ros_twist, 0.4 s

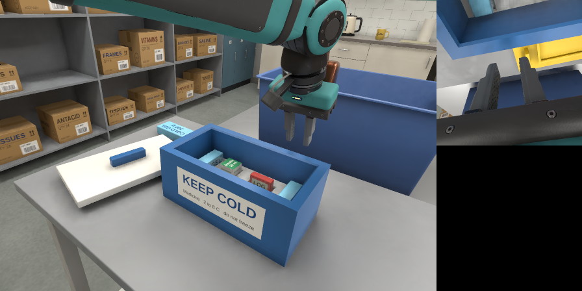R 619 -152 164, 30 1 -95, -8 100 -1, 26. Camera 134 -327 399, 69 54 -48, 64 -77 4

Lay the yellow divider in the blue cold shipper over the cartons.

twist: {linear: {x: 0.180, y: 0.061, z: -0.134}, angular: {x: 0.00, y: 0.26, z: 0.04}}
gripper: {position: 0.026}
